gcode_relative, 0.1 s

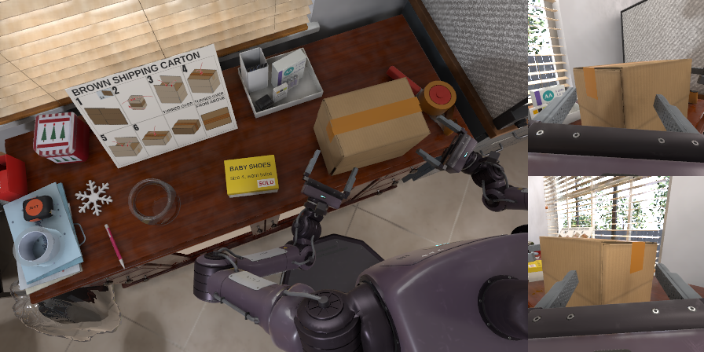R 417 -287 148, 73 65 19, 64 -76 14, 110. L 416 13 150, 74 -65 18, -63 -76 -16, 110. Base. Camera 189 297 1065, 26 -8 -96, -28 -96 0

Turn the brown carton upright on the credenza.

T1 G91 G1 X0.3 Y11.9 Z-5.7
T2 G91 G1 X-0.3 Y-11.0 Z-5.5
